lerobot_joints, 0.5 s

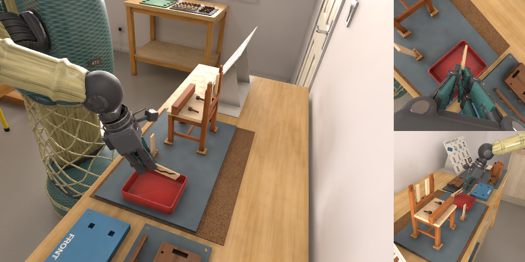R joints 134 48 40 111 -66 -48 -6, 739 -233 120, 22 27 -94, 77 -64 0, 6. Torso joints 507. Camera 1107 -549 612, -45 65 -61, 78 62 8
{"j1.pos": 133.8, "j2.pos": 48.4, "j3.pos": 40.0, "j4.pos": 111.3, "j5.pos": -65.9, "j6.pos": -48.2, "j7.pos": -5.5, "grip.pos": 5, "t1.pos": 507.4}

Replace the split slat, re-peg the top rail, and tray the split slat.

{"j1.pos": 132.7, "j2.pos": 48.0, "j3.pos": 39.0, "j4.pos": 111.5, "j5.pos": -67.2, "j6.pos": -46.2, "j7.pos": -5.1, "grip.pos": 5, "t1.pos": 507.4}
